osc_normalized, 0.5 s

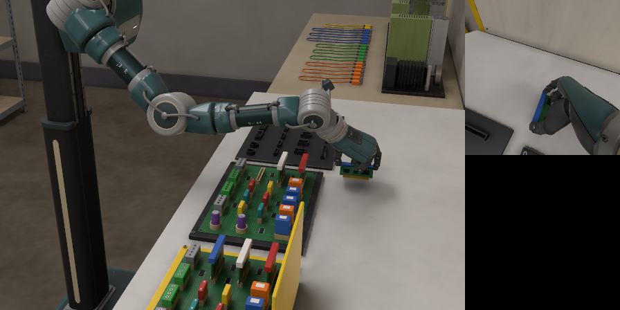R 738 -115 47, -4 45 -89, 100 5 -2, 48, tips 16 4 124, 15 90 125, 7 45 63, -10 43 56, -22 42 51. Base. Camera 792 -1431 697, -24 87 -44, 96 26 0

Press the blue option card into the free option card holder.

[0.027, 0.006, -0.078, 0.008, -0.007, 0.054, 0.31, 0.000, 0.000, 0.000, 0.000, 0.000, 0.000, 0.000, 0.000, 0.000, 0.000, 0.000, 0.000, 0.000, 0.000, 0.000, 0.000, 0.000, 0.000]
